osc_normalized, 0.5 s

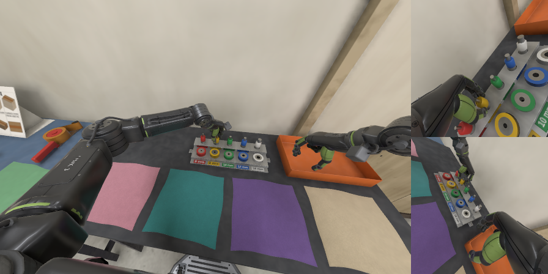R 441 -287 1018, 1 0 -100, 84 55 0, 52, tips 15 13 125, 24 80 126, 6 81 126, -10 40 66, -21 39 59. L 599 30 919, -2 -3 -100, -91 41 1, 20, tips 15 -27 125, 24 -62 126, 6 -62 125, -10 -43 56, -22 -42 51. Base. Head 9 43. Camera 105 11 1398, 72 11 -69, 15 -99 0

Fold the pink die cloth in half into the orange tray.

[0.000, 0.000, 0.000, 0.000, 0.000, 0.000, -0.08, 0.000, 0.000, 0.000, 0.000, 0.000, 0.000, 0.000, 0.000, 0.000, 0.000, 0.000, 0.000, 0.000, 0.000, 0.000, 0.000, 0.000, 0.000, 0.000, 0.000, 0.000, 0.15, -0.001, 0.054, 0.001, 0.001, -0.071, -0.006, 0.000, -0.071, 0.001, 0.002, 0.013, 0.045, 0.001, 0.010, 0.035, 0.000, 0.000, 0.000, 0.000, 0.000]
